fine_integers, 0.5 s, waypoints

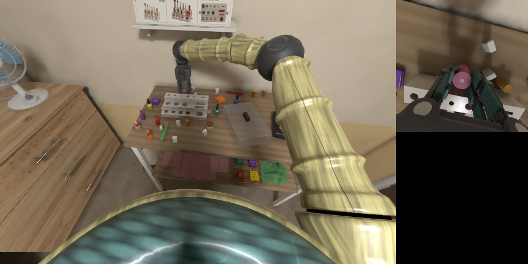R 865 229 62, 1 0 -100, -1 -100 0, 35. Camera 126 13 582, 63 11 -77, 18 -98 0
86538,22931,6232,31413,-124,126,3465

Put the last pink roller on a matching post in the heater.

86046,22816,8129,31431,-136,1315,2572
